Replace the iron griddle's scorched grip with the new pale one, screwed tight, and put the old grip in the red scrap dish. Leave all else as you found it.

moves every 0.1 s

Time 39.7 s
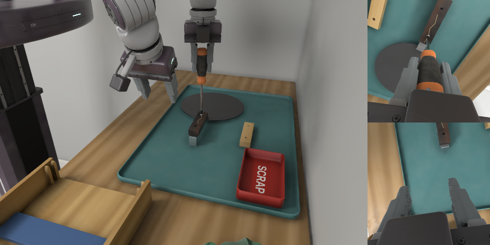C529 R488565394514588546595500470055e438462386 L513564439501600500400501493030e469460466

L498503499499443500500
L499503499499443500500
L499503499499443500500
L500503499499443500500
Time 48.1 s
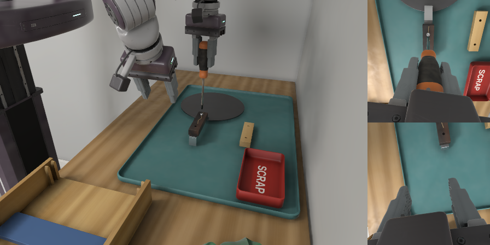C529 R488565394514588546595500470055e438461386 L514560438500600500583500445030e468459466

L497499500500555500500
L497499501500555500500
L497499501500555500500
L497499502500555500500
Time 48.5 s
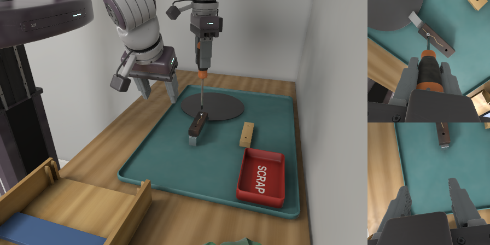C529 R488565394514588546595500470055e438461386 L513560438500600500514500401030e467459466

L497499502501555500500
L498499503501555500500
L498499503500555500500
L498499503500555500500
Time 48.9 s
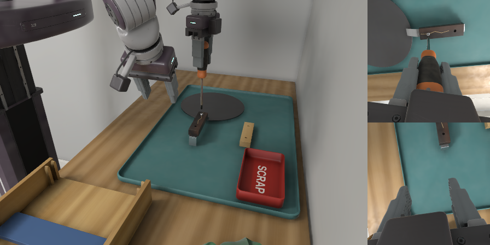C529 R488565394514588546595500470055e438461386 L513560438500600500444500417030e467458467

L499499503500556500500
L499499503500555500500
L500499503501555500500
L500499502501555500500
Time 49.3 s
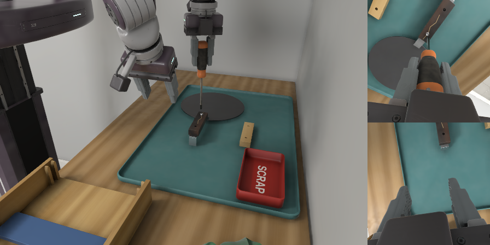C529 R488565394514588546595500470055e438461386 L512560439500600500401500488030e467458467

L501499502500555500500
L501499502500555500500
L501499502500555499500
L501499501500554499500
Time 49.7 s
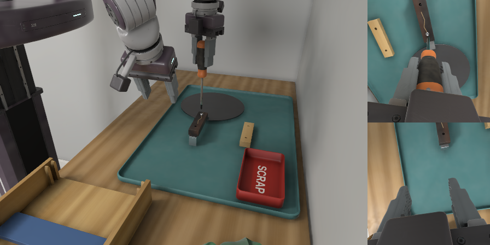C529 R488565394514588546595500470055e438461386 L513560440500600501432500574030e467459467

L501499501500548500500
L500499500500538500500
L499499500500522500500
hold
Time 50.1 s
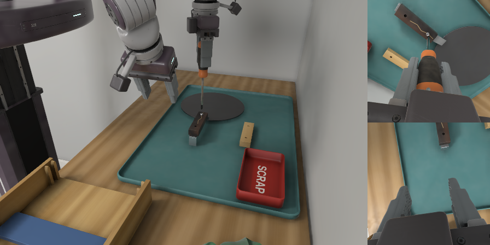C529 R488565394514588546595500470055e438461386 L514560440500600501482500598030e468459467

hold
hold
L500504500500501500500
L500508500500502500500
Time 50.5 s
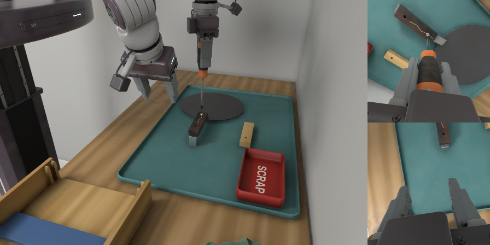C529 R488565394514588546595500470055e438461386 L514561439500600501484499599030e468460467

L500509500499502500500
L500509501499500500500
L499506501500492500500
L498502501500483500500
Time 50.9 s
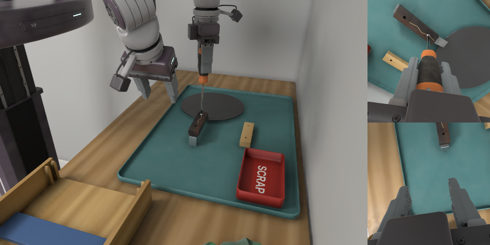C529 R488565394514588546595500470055e438461386 L514564439500600500480500598030e469462467

L497502501500470500500
L497502502500457500500
L497502501500450500500
L497502501500446500500
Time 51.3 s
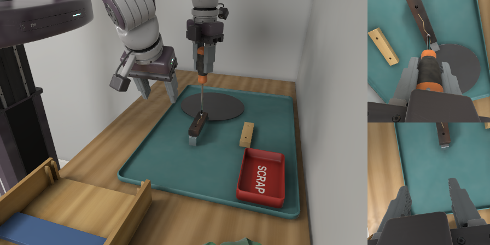C529 R488565394514588546595500470055e438462386 L514564439501600500429500570030e469462466

L496502501499444500500
L496502500499443500500
L497502499499444501500
L497502499499444501500
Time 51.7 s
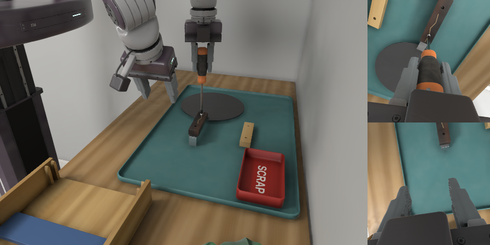C529 R488565394514588546595500470055e438462386 L513564439501600501400501493030e468461466

L498503499499444500500
L498503499499444500500
L498503499499444500500
L499502499499444500500
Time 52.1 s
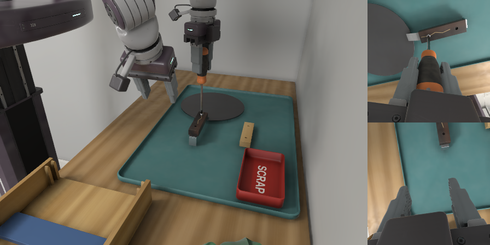C529 R488565394514588546595500470055e438462386 L513564438501600501439501420030e468462466

L500502499499444500500
L500502499499443500500
L500502499499443500500
L500502499499444500500
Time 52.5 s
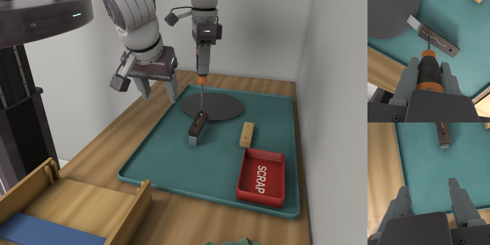C529 R488565394514588546595500470055e438462386 L513564438500600501520501402030e468462465

L500502500499444499500
L501502500499444499500
L501502501499444500500
L501502501499443500500
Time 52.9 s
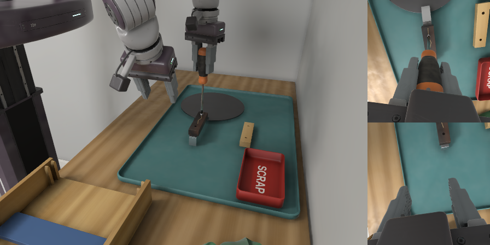C529 R488565394514588546595500470055e438462386 L514564437500600501587501451030e469463465

L501502502499443499500
L500502502499445499500
L500502502500454499500
L500502502500467499500
